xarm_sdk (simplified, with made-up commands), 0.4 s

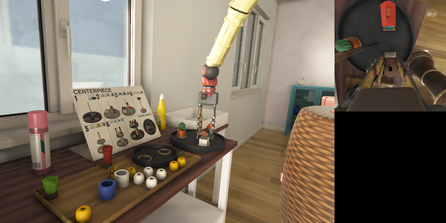R 555 -317 97, -1 1 -100, -98 -18 0, 43. Base. Camera 198 611 361, 53 -83 -19, -84 -54 4
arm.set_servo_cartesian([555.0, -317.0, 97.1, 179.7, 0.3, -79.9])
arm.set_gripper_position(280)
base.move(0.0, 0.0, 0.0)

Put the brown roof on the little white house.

arm.set_servo_cartesian([554.8, -316.8, 86.9, 179.8, 0.3, -79.9])
arm.set_gripper_position(261)
